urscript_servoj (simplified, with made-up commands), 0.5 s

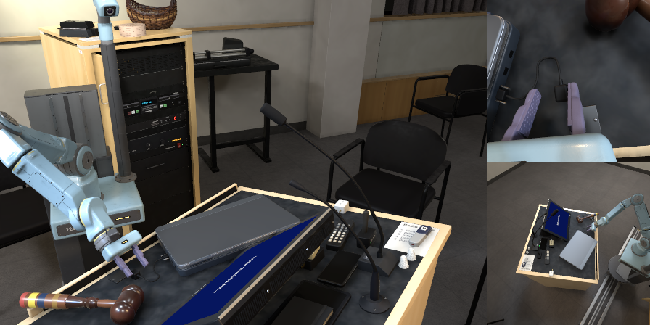R joints 35 52 54 116 29 -25 122, 649 100 923, 69 39 -60, 48 -88 -1, 42. Torso joints 503. Base. Camera 1557 42 1645, -83 35 -43, 39 92 0
servoj([0.6102, 0.9070, 0.9485, 2.0258, 0.5022, -0.4398, 2.1222])
rq_move(107)
set_torso([0.503])
set_base([0.000, 0.000, 0.0000])

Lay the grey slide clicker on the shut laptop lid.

servoj([0.4287, 0.6288, 0.8736, 2.0185, 0.8798, -0.5579, 2.3060])
rq_move(49)
